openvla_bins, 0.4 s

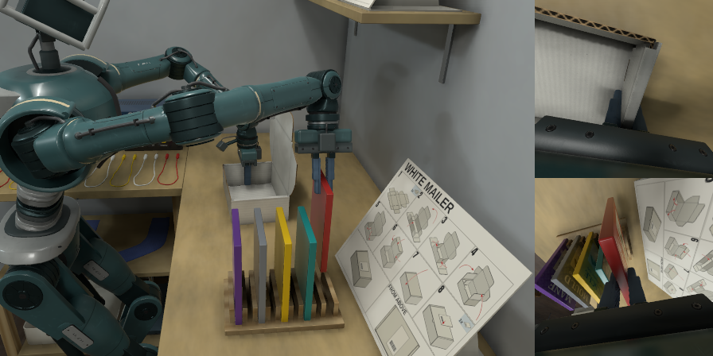R 116 20 921, 2 99 11, 100 -3 9, 14. L -66 7 1447, -2 90 44, -19 -43 88, 9. Base. Camera 664, 2 -90 -44

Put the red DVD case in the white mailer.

115 98 172 133 104 112 24 128 128 128 128 128 128 15 128 128 128
